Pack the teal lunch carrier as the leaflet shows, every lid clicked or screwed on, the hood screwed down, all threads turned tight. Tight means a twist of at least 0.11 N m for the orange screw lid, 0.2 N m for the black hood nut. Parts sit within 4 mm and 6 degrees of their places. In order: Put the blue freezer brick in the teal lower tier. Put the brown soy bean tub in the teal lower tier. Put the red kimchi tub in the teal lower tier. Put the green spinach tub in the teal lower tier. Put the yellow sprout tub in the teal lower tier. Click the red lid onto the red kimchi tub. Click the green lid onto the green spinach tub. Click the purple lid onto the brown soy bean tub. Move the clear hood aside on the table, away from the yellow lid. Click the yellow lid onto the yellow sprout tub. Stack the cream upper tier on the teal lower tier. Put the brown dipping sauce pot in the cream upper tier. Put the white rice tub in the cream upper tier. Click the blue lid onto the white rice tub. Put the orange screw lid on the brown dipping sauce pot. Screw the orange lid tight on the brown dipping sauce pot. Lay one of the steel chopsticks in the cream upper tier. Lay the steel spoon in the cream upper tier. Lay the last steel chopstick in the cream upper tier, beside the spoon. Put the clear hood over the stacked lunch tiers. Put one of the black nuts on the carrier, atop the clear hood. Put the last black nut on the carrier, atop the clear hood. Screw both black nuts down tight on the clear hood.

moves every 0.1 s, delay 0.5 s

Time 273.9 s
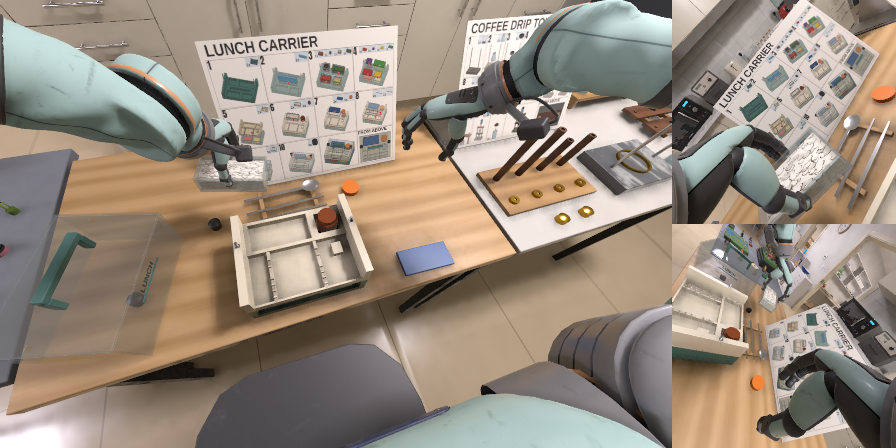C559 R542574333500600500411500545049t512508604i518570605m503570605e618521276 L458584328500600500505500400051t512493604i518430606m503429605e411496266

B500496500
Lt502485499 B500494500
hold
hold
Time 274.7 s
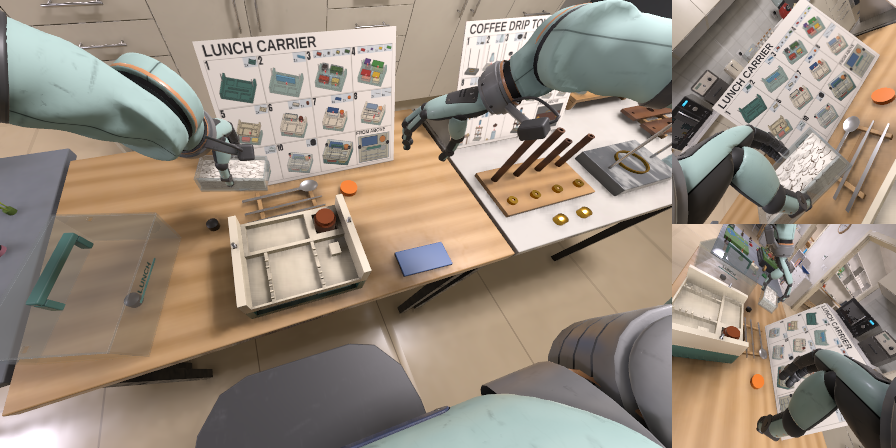C559 R542574333500600500411500545049t512508604i518570605m503570605e619521276 L459583328500600500506500400051t513493604i518430606m503429605e411496266

L505499494500498500500
L510501489500496500500
L515502483500495500500
L520504478500493500500
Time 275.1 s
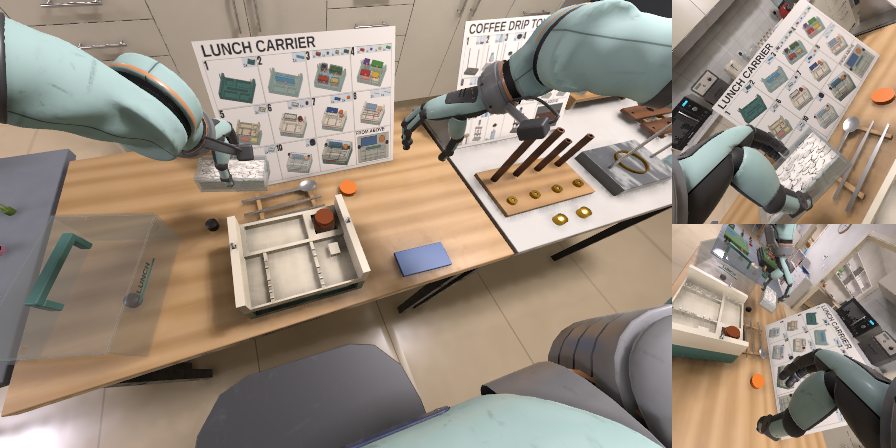C559 R542574333501600500411500545049t512508604i518570605m503570605e619521276 L459583328500600500506500400051t513493605i518430606m503429605e412496266

L526505473500491500500
L528508470500490500500
L523514475500492500500
L516520482500494500500
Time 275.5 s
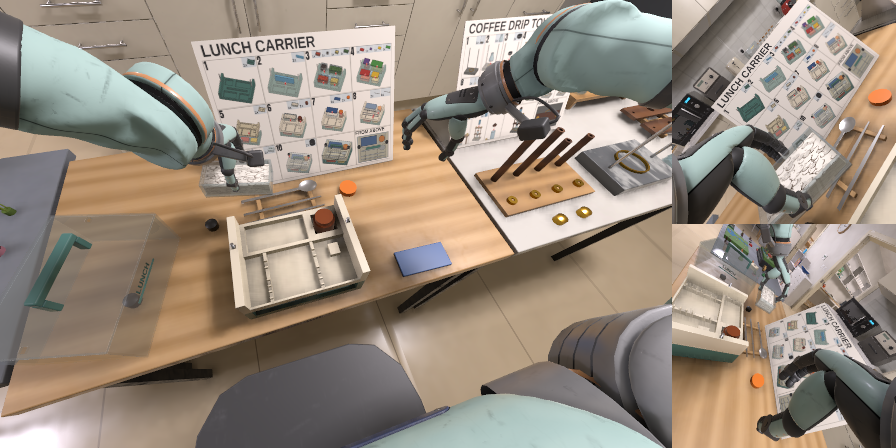C559 R542574333500600500411500545049t512508604i518570605m503570605e619521276 L462584325500600500510500400051t513493605i518430606m503429605e414495267

L508520490
L502516496
L500508498t500485499
hold
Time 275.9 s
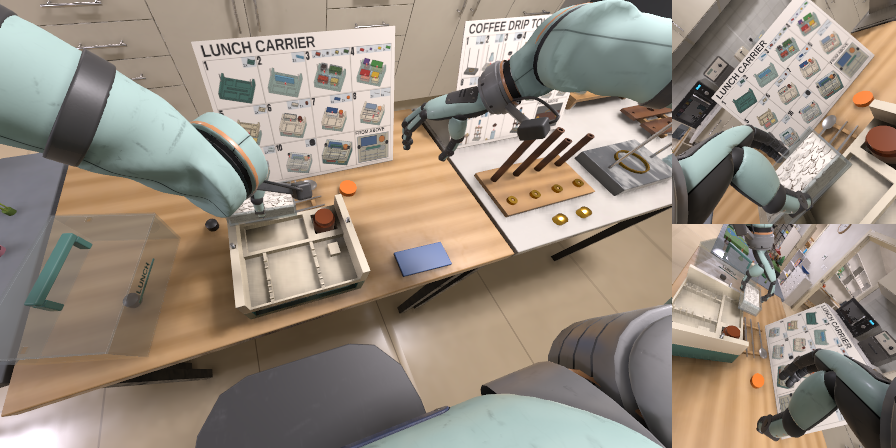C559 R542574333500600500411500545049t512508604i518570605m503570605e619521276 L472588313500600500523500403051t513493605i518430606m503429605e426492269

hold
hold
hold
L499499499
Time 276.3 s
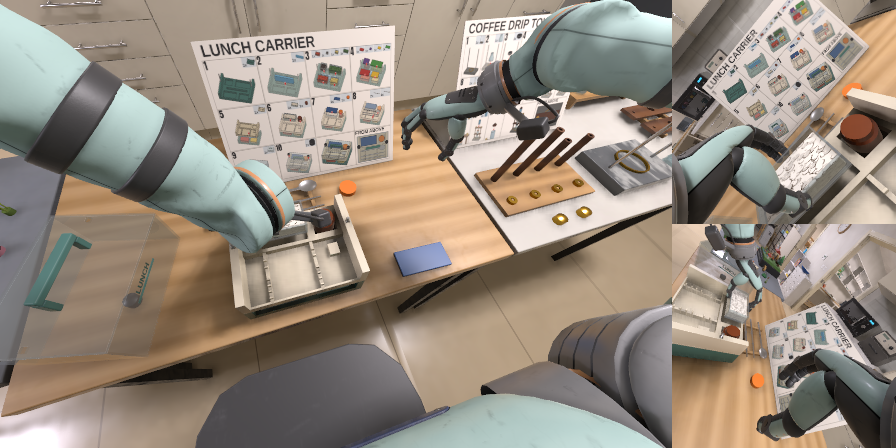C559 R542574333500600500411500545049t512508604i518570605m503570605e618521276 L476597310499600500527500404051t513493605i518430606m503429605e435496274

hold
hold
L499498499500499500500
L499500499
L500503498
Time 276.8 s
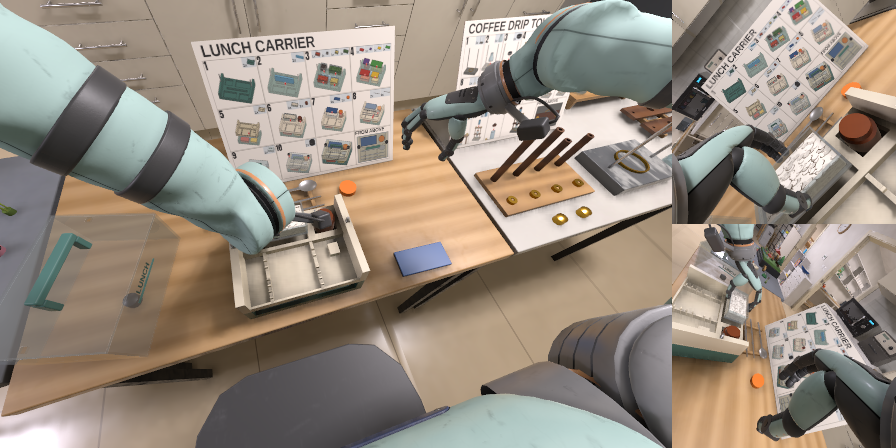C559 R542574333500600500411500545049t512508604i518570605m503570605e618521276 L476597310499600500527500404051t513493605i518430606m503429605e435497275

L499504498501500499500
L499503498
L499503498
L499504499500499500500
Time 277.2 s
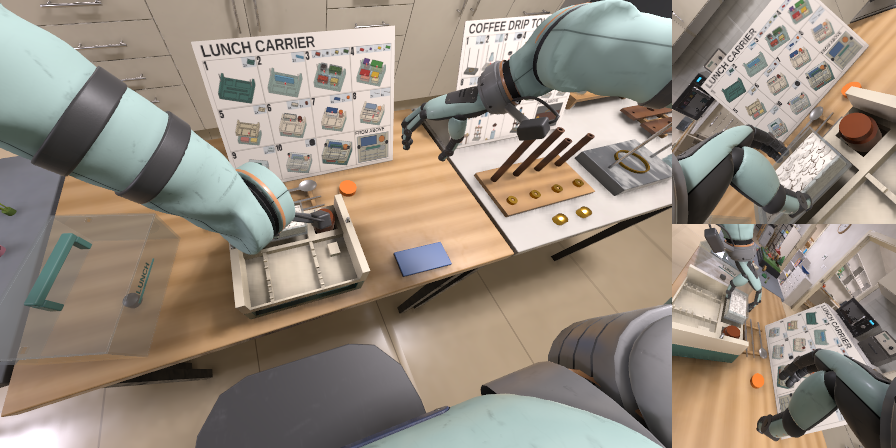C559 R542574333500600500411500545049t512508604i518570605m503570605e619521276 L476597310500600500527500404051t513493605i518430606m503429605e435497275

L500504499
L500504499
L500504499
L499504499
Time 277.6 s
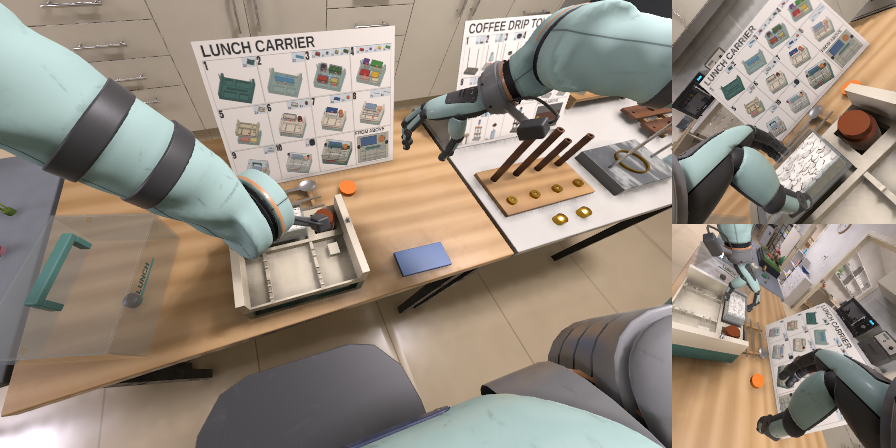C559 R542574333500600500411500545049t512508604i518570605m503570605e619521276 L476599310500600501527501404051t513493605i518430606m503429605e435499276

L499504498
L499498499
hold
hold
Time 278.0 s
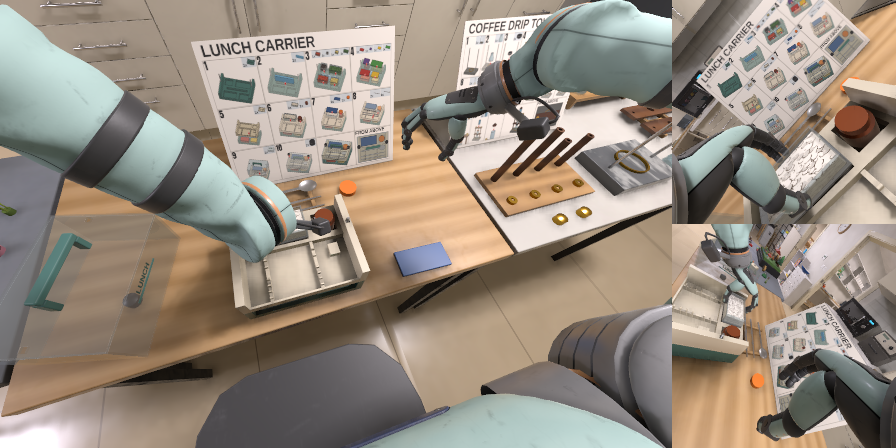C559 R542574333500600500411500545049t512508604i518570605m503570605e618521276 L476602310500600500528500404051t513493605i518430606m503429605e436501277

hold
hold
hold
L500499498
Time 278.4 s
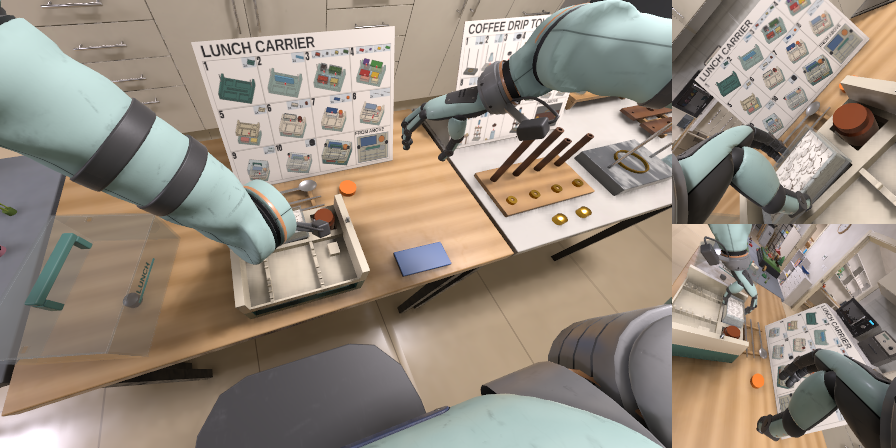C559 R542574333500600500411500545049t512508604i518570605m503570605e618521277 L476603310500600501528501404051t512493604i518430605m503429605e436501278

L500500498
L500502498
L499505498
L499498499
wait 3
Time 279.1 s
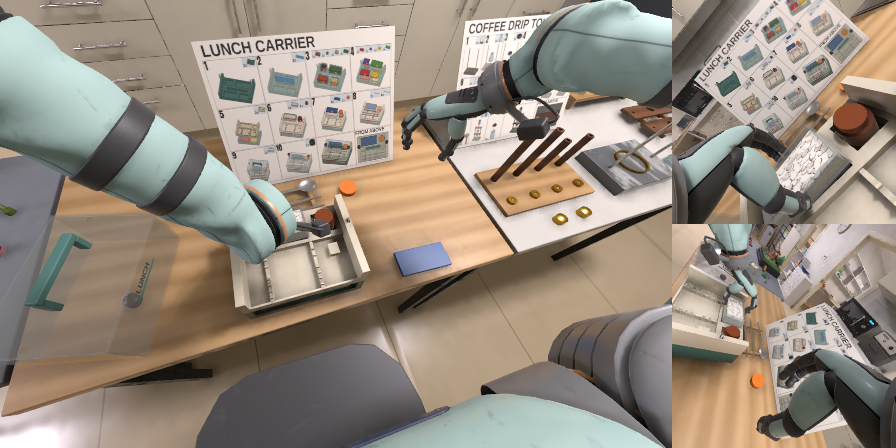C559 R542574333500600500411500545049t512508604i518570605m503570605e619521276 L476603310500600501528501404051t512493604i518430605m503429605e436501278

hold
hold
L500493498
L500488498
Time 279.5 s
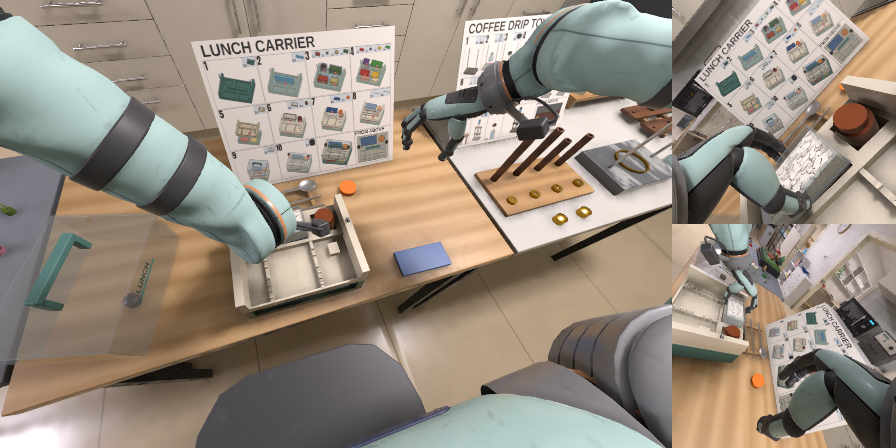C559 R542574333500600500411500545049t512508604i518570605m503570605e618521276 L476603310500600501528500404051t512493604i518430606m503429605e436502278

L499486499
L499486499
L499491499
hold
hold
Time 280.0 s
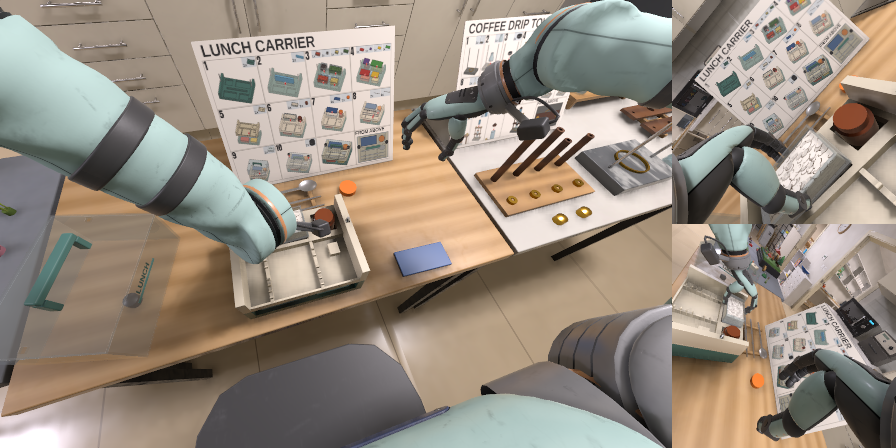C559 R542574333500600500411500545049t512508604i518570605m503570605e619521276 L476602310500600501528500404051t512493604i518430606m503429605e436501277

hold
hold
hold
hold
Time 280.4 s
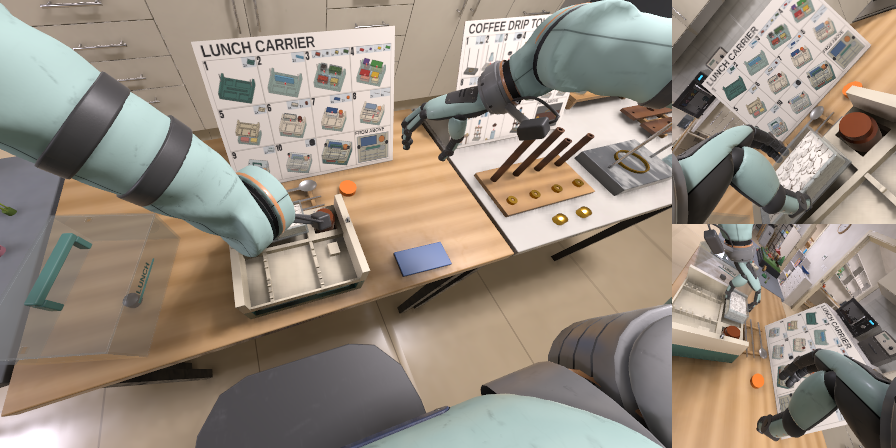C559 R542574333500600500411500545049t512508604i518570605m503570605e619521276 L476598310500600501528500404051t512493604i518430606m503429605e435498275

hold
L499499499
hold
L499498499
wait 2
L500501499499501503500
L501503499498501506500
L501503498499500506500
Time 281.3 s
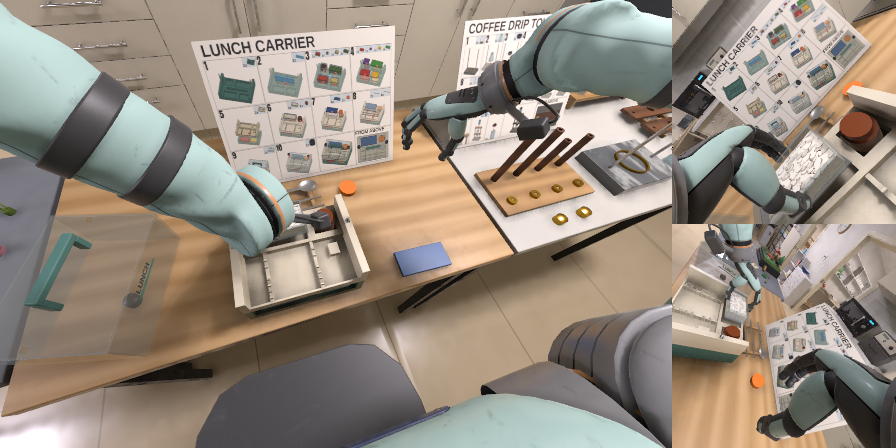C559 R542574333500600500411500545049t512508604i518570605m503570605e619521276 L476598310500600501528500404051t512493604i518430606m503429605e435498275

L501503498500500504500
L500504499500500502500
L499504499
L499504498
L499504498500500500500t502485499m500505500
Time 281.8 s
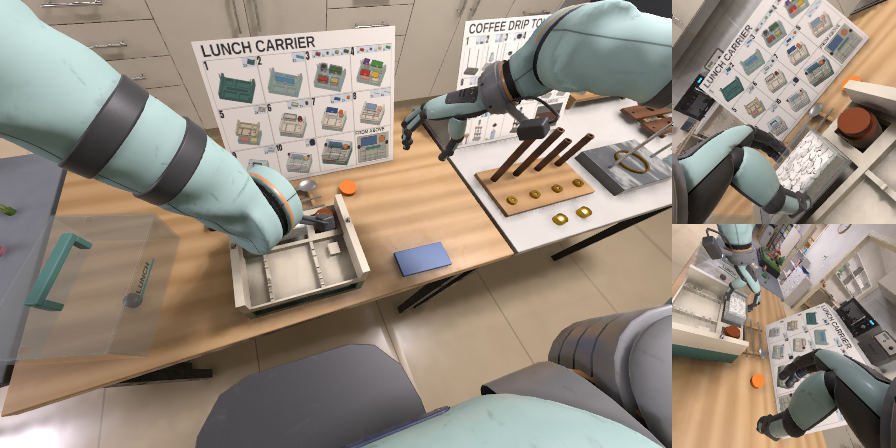C559 R542574333500600500411500545049t512508604i518570605m503570605e619521276 L476599310494600499527500404051t512493605i518430606m503429605e438498276

L500504499
L500504499
L500504499
L499503499
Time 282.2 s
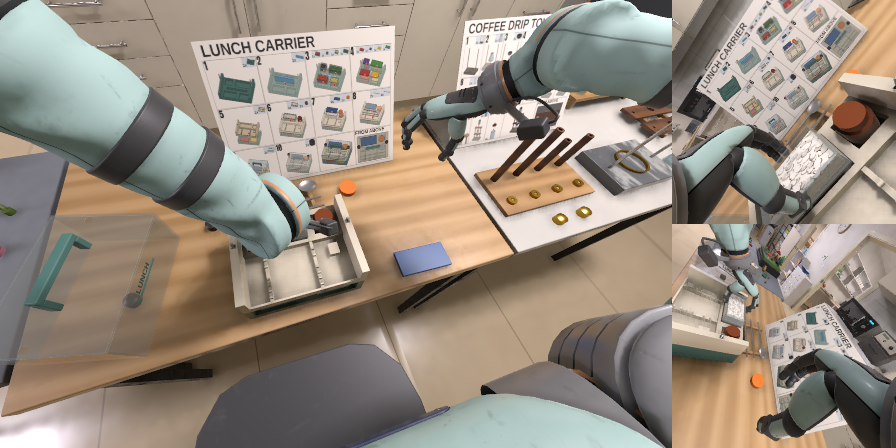C559 R542574333500600500411500545049t512508604i518570605m503570605e618521276 L476601310492600499528501404051t512493605i518430606m503429605e441499277

L499502499
L499501498
L499498499
hold
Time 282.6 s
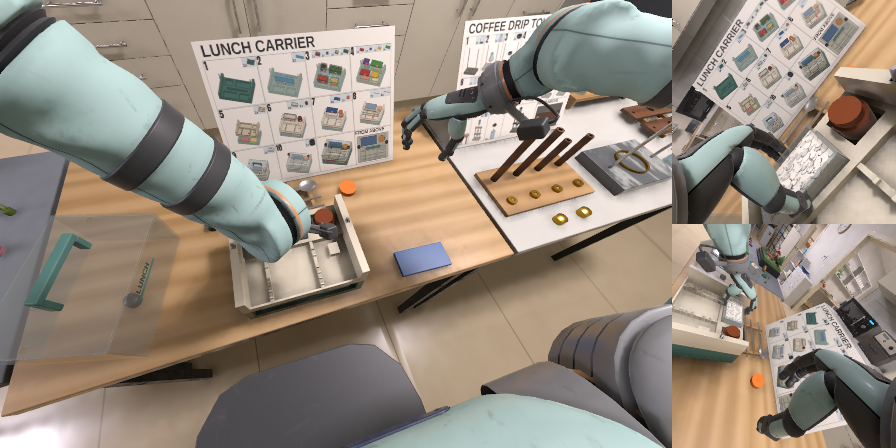C559 R542574333500600500411500545049t512508604i518570605m503570605e618521276 L476604310491600498527501404051t513493605i518430606m503429606e441501278

hold
hold
hold
hold
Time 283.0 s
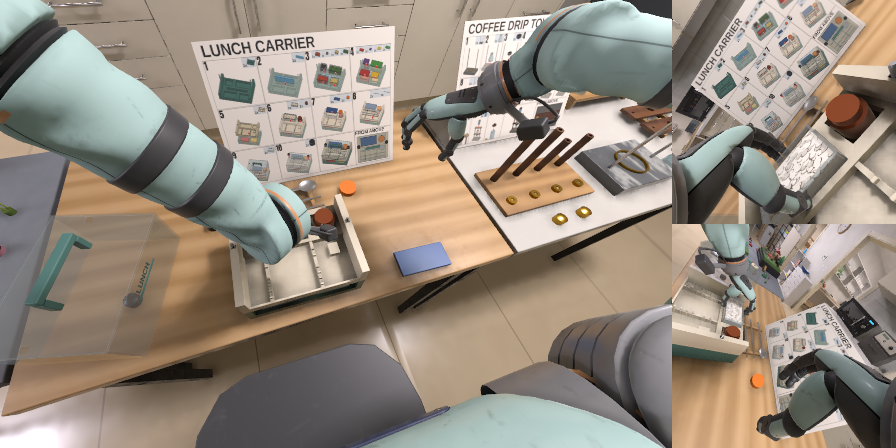C559 R542574333500600500411500545049t512508604i518570605m503570605e618521277 L476605310491600499527501404051t513493605i518430606m503429606e442502279

Lt501489499i500507499m500503499
Lt500497500i500502500m500501500
Lt500501500i500499500m500499500
Lt500501500i500499500m500499500
Lt500502500i500498500m500498500
Lt500502500i500497500m500497500
Lt500503500i500497500m500497500
Lt500502500m500497500
Lt500501500
L500499498
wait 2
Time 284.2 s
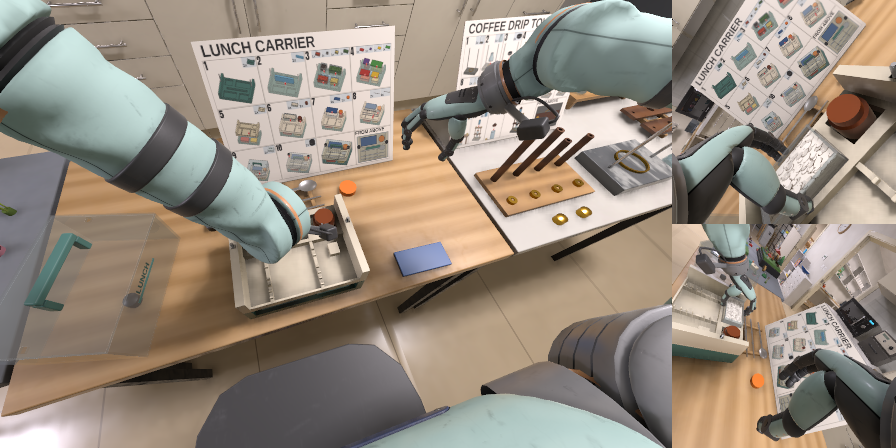C559 R542574333500600500411500545049t512508604i518570605m503570605e618521276 L476605310491600498527501404057t513496604i518427605m503427606e442502278

hold
hold
R499500495500496500500t500497500i500503500m500504500 L499489499
R498503491500491500500t500491500i500509500m500509500 L498478499
R497505487500487500500 L495466497
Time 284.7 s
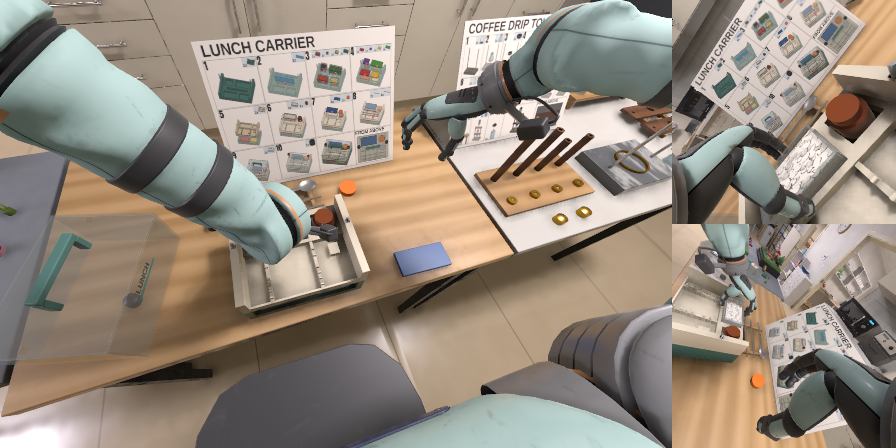C559 R542574333500600500411500545049t512508604i518570605m503570605e618521276 L476605310491600499527501404061t513498604i518425605m503424606e442502278

R496507484500484500500 L489458496500502500500
R496508483500482500500 L475460493500505500500
R496508483500481500500 L462467491499507500500
R496508483500482500500 L453476489499508499500
R496507484500482500500 L448482488500509499500
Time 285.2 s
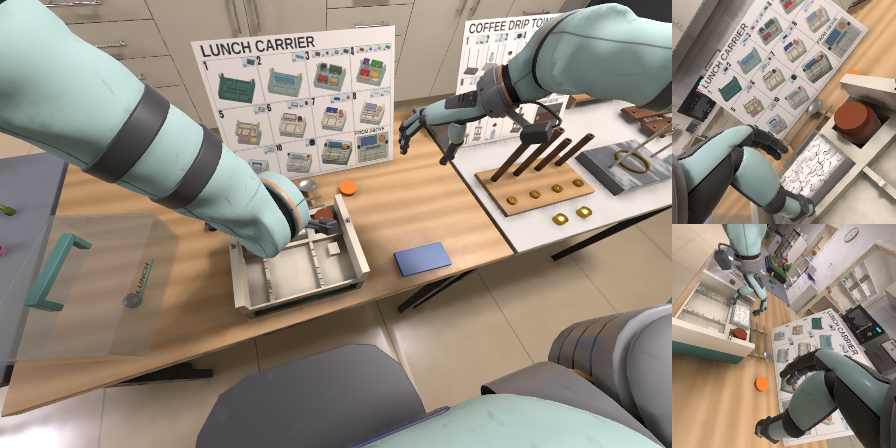C559 R542575330500600500407500536060t512503605i518576605m503576605e619521276 L475599309491600499527501404061t513498604i518425605m503424606e440499276

R497507484500482499500 L448485487500510499500
R497508483500481499500 L448486487499510499500e433521452
R497508483499481500500 L449486487499510500500e435532446
R497508484499482500500 L448486487500509500500e446536441
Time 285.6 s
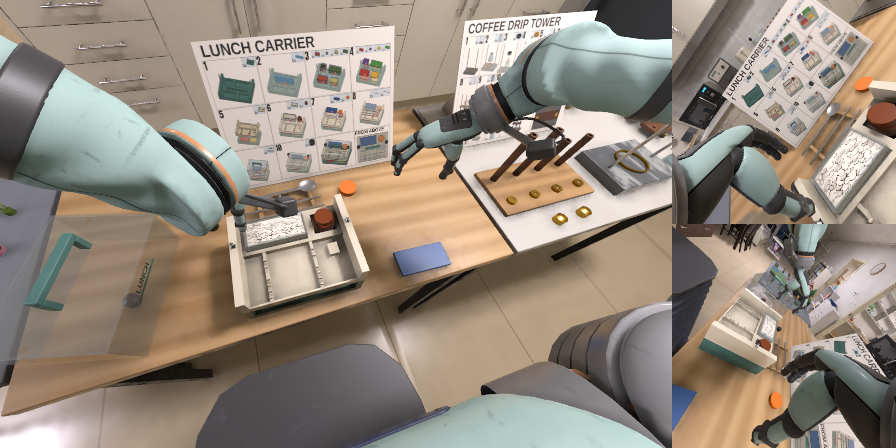C559 R540580324500600500400500509067t512499604i518579605m503579605e618522277 L463583307492600499519501402061t513498604i518425605m503424606e424488265

R498508485500482500500 L448486488500509500500e458537439
R499507486500482500500 L448485488499510500500e470537442
R501508488500482500500 L450486488499511500500e481532448
R502509489500482499500 L455489489499512499500
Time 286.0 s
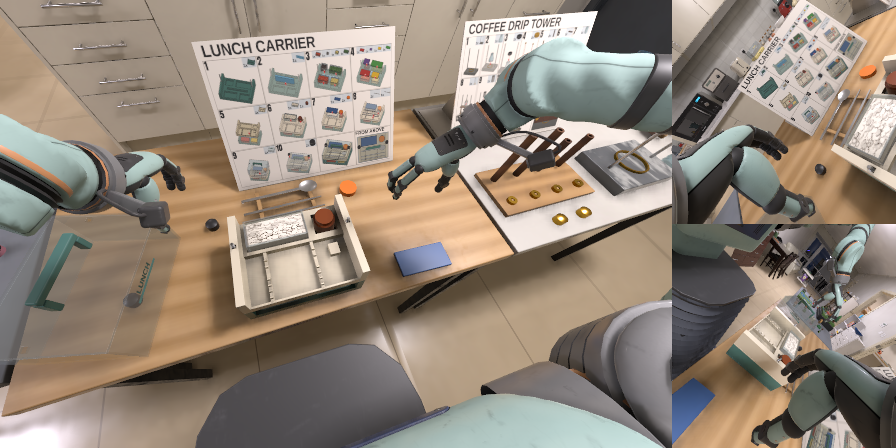C559 R539584317500600501402500481067t512499604i518579605m503579605e618523280 L440576302494600500504500400061t513498604i518425605m503424606e394492246

R503509489500482499500 L469496493499514499500
R503508491500482500500 L484503497499517499500i500499500
R504508493499481500500 L495507499499518499500
R506509494499481500500 L499508499500518499500
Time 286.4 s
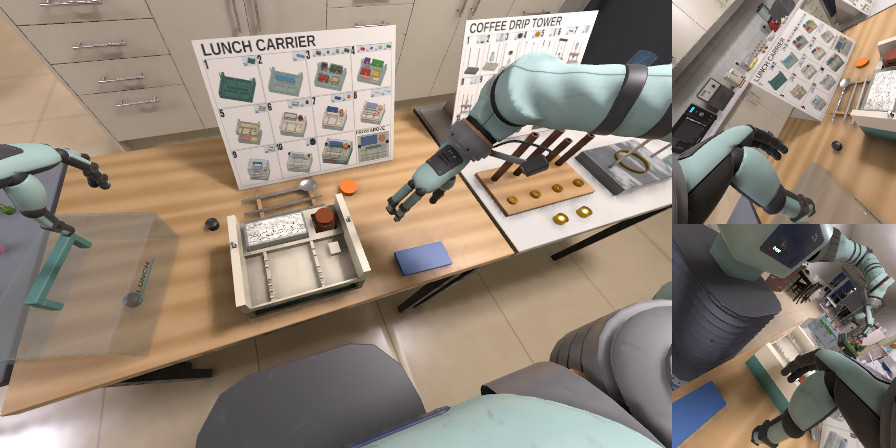C559 R539588311500600501411500454067t512499604i518579605m503579605e617525283 L418570297495600500489500401061t513498604i518425605m503424606e374509219

R507509494500482500500e491502511 L500507499500516499500
R507508495501482499500e493503510 L500504499500511499500
R507507496500482499500e492505511 L500501499500506499500t500499500
R508508497500482500500
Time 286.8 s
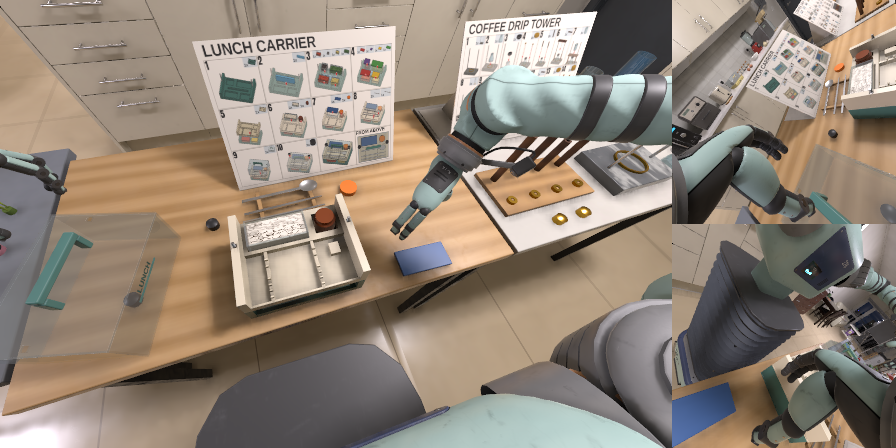C559 R540592307500600501427500431067t512499604i518579605m503579605e614527288 L406570295498600500466500406061t513498604i518424605m503424606e371518206

R509508499500482500500
R510508499500482500500
R509508498500481500500
R509508498500481499500
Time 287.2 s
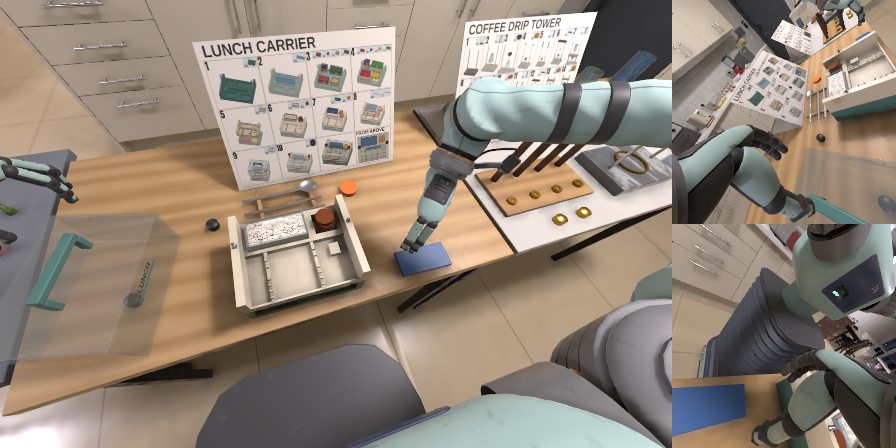C559 R543597305500600500450500413067t512499604i518579605m503579605e611529292 L406574295500600500447500415061t513498604i518424605m503424606e370518207

R509508499500482499500
R510508499501482500500
R510508498501482500500
R509508498500483500500
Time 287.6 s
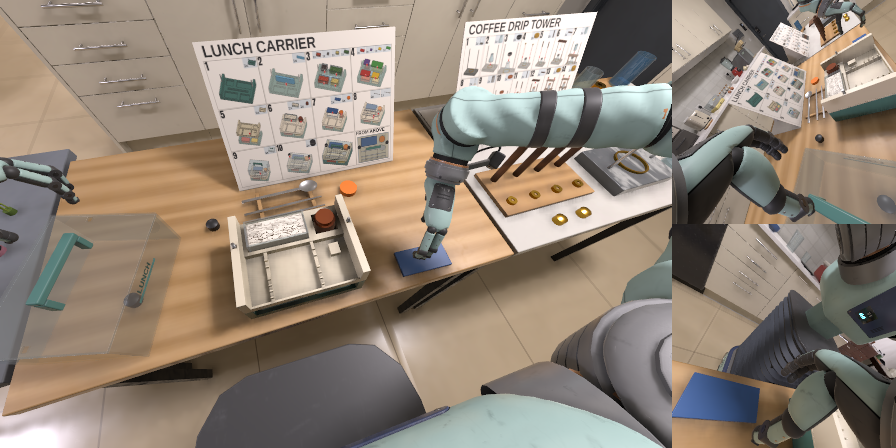C559 R546601304500600500476500403067t512499604i518579605m503579605e609531295 L406574295500600500446500416061t513497604i518424605m503424606e370518208

R508506499500486500500
R506504499500489500500
R503502499500494499500
hold
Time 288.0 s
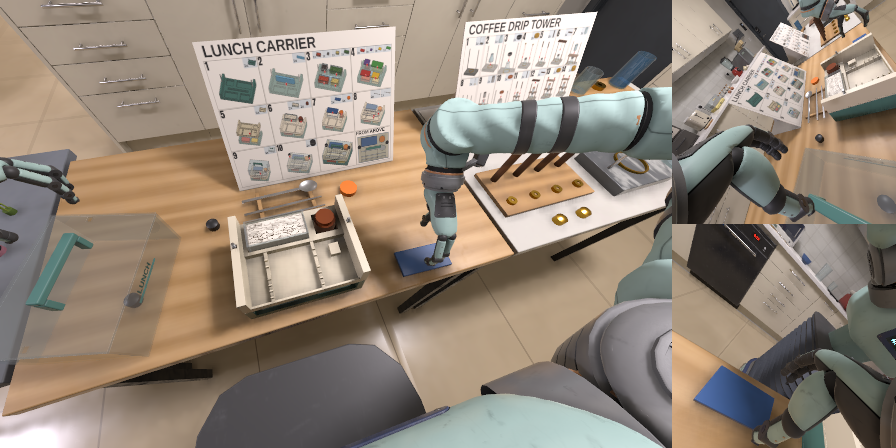C559 R551605304500600500505500400067t512499604i518579605m503579605e607534298 L406574295500600500447500415061t513497604i518424605m503424606e370518208

hold
hold
hold
hold
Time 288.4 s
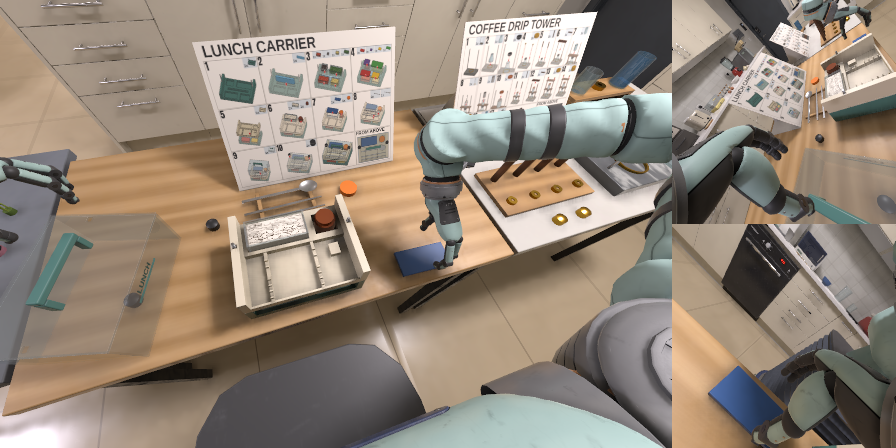C559 R553608304500600500524500403067t512499604i518579605m503579605e606536300 L406574295500600500447500415061t513497604i518424605m503424606e370518208

L501499499
L502499499
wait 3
R502508498
R503518496501500501500
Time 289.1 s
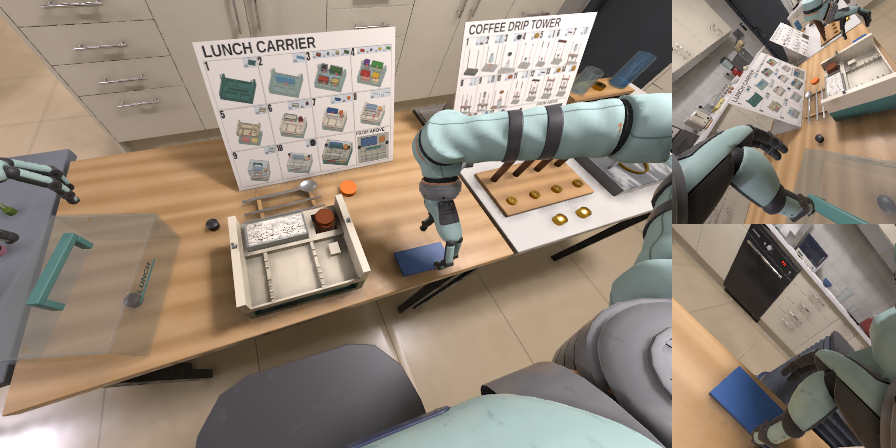C559 R554608304500600500524500403067t512499604i518579605m503579605e605536300 L406574295500600500447500415061t513497604i518424605m503424606e370518208

R502522496e498510503
R502523497t500503500i500496500m500497500
R501522498t500505500i500494500m500495500
R500518499t500505500i500494500m500495500
R500510499t500505500i500494500m500495500
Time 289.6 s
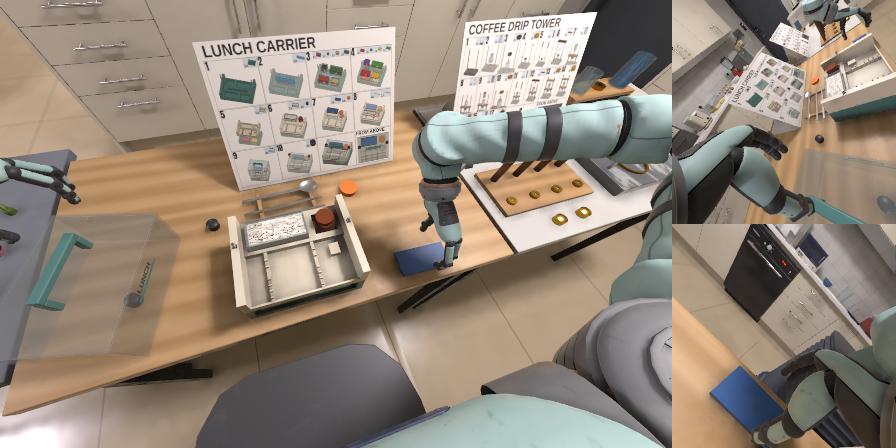C559 R554610304500600500524499403067t512499604i518579605m503579605e605537300 L406574295500600500447500415061t513497604i518424605m503424606e370518208

Rt500505500i500494500m500495500
Rt500505500i500494500m500495500
Rt500499500i500500501m500495500
Rt500505500i500497500m500499500
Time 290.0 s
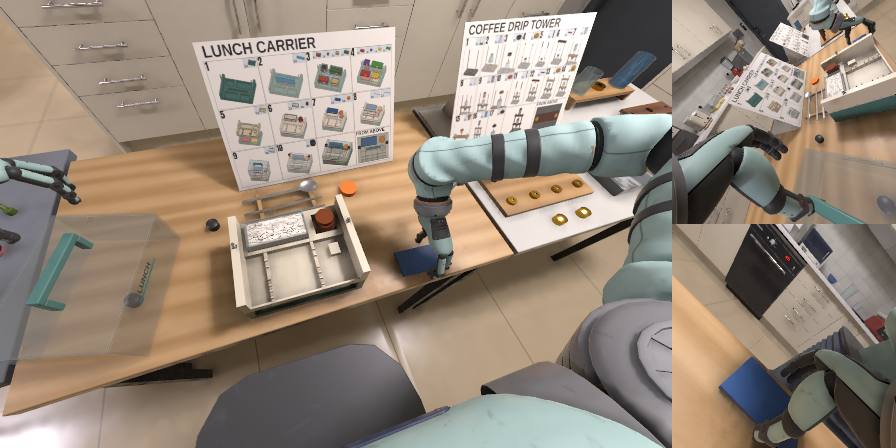C559 R554621303500600500525500403062t512501604i518576605m503576605e604542301 L406574295500600500447500415061t513497604i518424605m503424606e370518208

Rt501514500i500493500m500498500
Rt501522498i499488498m500496499
Rt501521498i499487498m500494499
R501497499t501521498m500493499
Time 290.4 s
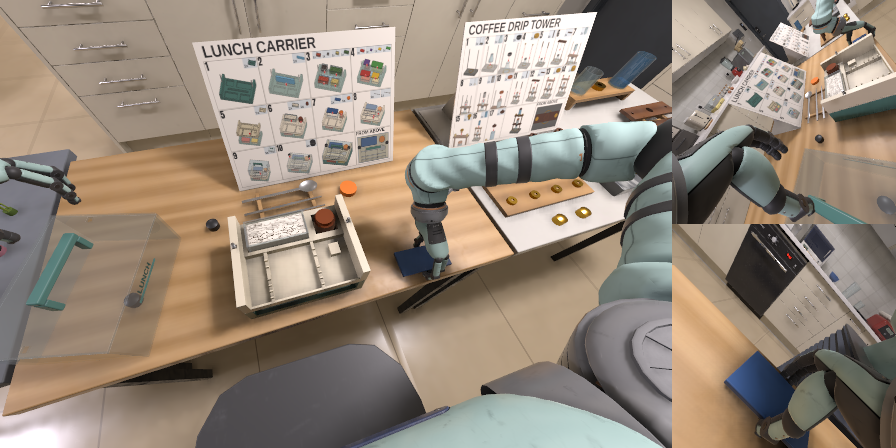C559 R554624303500600500524500403053t512504604i518570605m503570605e604544302 L406574295500600500447500415061t513497604i518424605m503424606e370518208

R501489499i500486499
R500480500
R500470500500502500500
R500465499500506500500
R501472499500512500500
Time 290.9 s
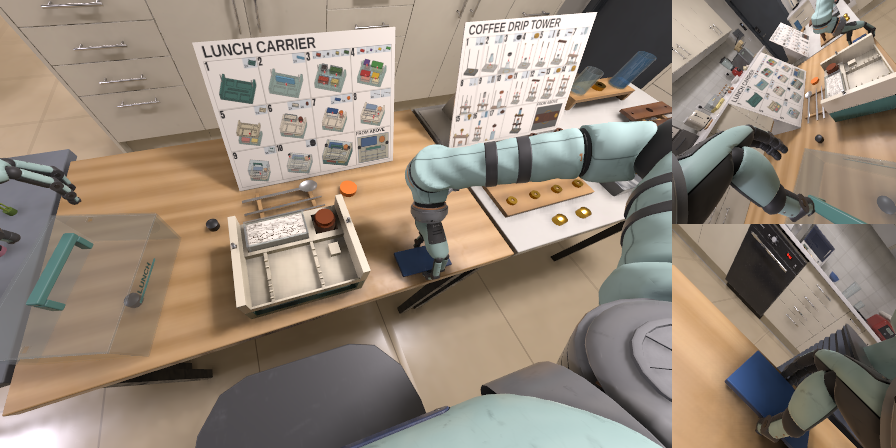C559 R554624303500600500524500403051t513507605i517570605m503571605e604544302 L406574295500600500447500415061t513497604i518424605m503424606e370518208

R501481499499516500500
R500485499499518500500
R500486500500519500500
R500486500500519500500
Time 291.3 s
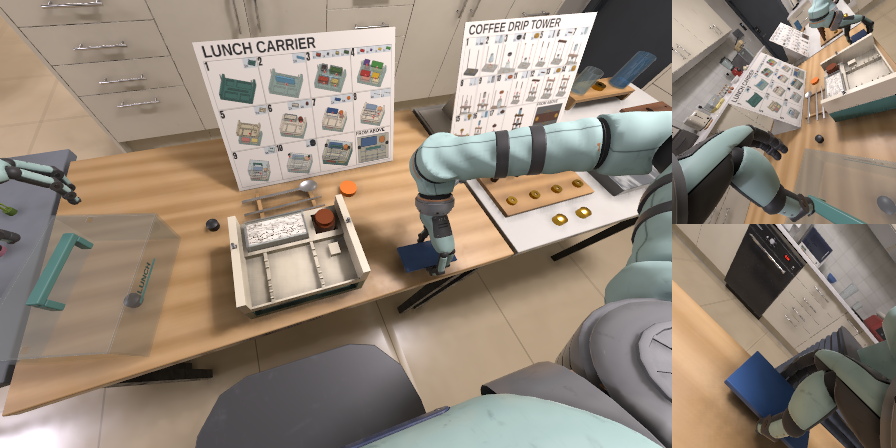C559 R554615303499600501523501403051t512506605i518570606m503570605e606539300 L406574295500600500447500415061t513497604i518424605m503424606e370518208

R499486499500518500500
R495487499500518500500
R491488500500518500500
R486489501499518501500
